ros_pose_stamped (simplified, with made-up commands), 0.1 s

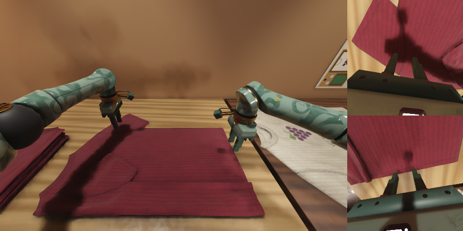R 568 -237 68, 0 -1 -100, 100 0 0, 37. L 695 265 71, 0 0 -100, -100 0 0, 38. Base. Head 0 36. Camera 212 0 461, 81 0 -58, 0 -100 0
right_pose: {position: {x: 0.5680, y: -0.2373, z: 0.0678}, orientation: {x: 0.706, y: 0.708, z: -0.003, w: 0.002}}
right_gripper: {position: 0.0374}
left_pose: {position: {x: 0.6947, y: 0.2653, z: 0.0711}, orientation: {x: -0.706, y: 0.709, z: -0.002, w: 0.001}}
left_gripper: {position: 0.0379}
base: {forward: 0.0000, left: 0.0000, turn_left: 0.000}
head: {pan: 0.001, tilt: 0.620}

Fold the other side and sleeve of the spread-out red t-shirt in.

right_pose: {position: {x: 0.5677, y: -0.2373, z: 0.0681}, orientation: {x: 0.706, y: 0.708, z: -0.003, w: 0.002}}
left_pose: {position: {x: 0.6944, y: 0.2656, z: 0.0713}, orientation: {x: -0.706, y: 0.708, z: -0.003, w: 0.002}}
base: {forward: 0.0181, left: -0.0001, turn_left: 0.000}
